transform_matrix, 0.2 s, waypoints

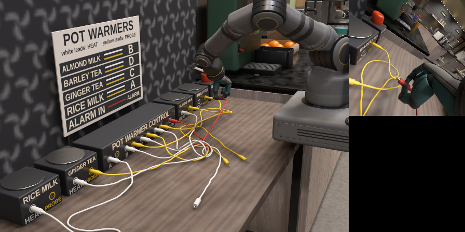R 434 -55 897, 10 -4 -99, -39 -92 0, 1, tips 15 29 90, 16 47 92, 6 38 53. Base. Camera -131 1318 1358, 46 -82 -33, -88 -48 -2
matrix: 0.917 -0.386 0.101 0.434 -0.384 -0.923 -0.042 -0.055 0.109 0.000 -0.994 0.897; gripper: 0.001; thumb: 0.015 0.029 0.090; index: 0.016 0.047 0.092; middle: 0.006 0.038 0.053
base: 0.000 0.000 0.000

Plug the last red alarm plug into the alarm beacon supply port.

matrix: 0.713 -0.697 0.078 0.427 -0.693 -0.717 -0.077 -0.121 0.110 0.001 -0.994 0.892; gripper: 0.000; thumb: 0.017 0.045 0.081; index: 0.019 0.031 0.082; middle: 0.006 0.037 0.054
